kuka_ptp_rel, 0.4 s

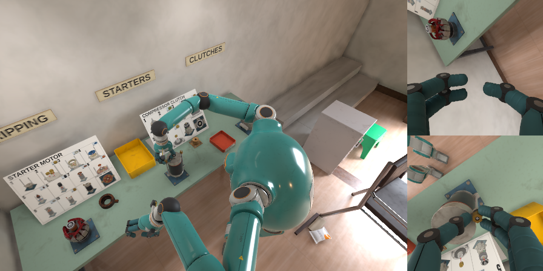R joints 112 28 -72 78 -85 94 -136, 495 49 195, 0 0 -100, 87 50 0, 11, tips 0 -14 146, 12 13 147, -12 15 147. L joints 77 120 -57 138 -109 65 -106, 425 432 242, 54 27 -79, -76 -25 -60, 20, tips 0 19 130, 12 -18 131, -12 -18 131. Torso joints 441. Base. Camera 100 606 1087, 22 -65 -73, -95 -32 0

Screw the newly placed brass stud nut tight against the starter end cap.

R: PTP_REL {A1 -0.05, A2 0.14, A3 0.02, A4 0.08, A5 -0.01, A6 0.01, A7 -0.58}
R: GRIP(0.0)
R: SET_thumb({thumb_x 0.0, thumb_y 7.3, thumb_z -3.0})
R: SET_index({index_x 0.0, index_y -5.5, index_z -2.3})
R: SET_middle({middle_x 0.0, middle_y -5.2, middle_z -1.1})
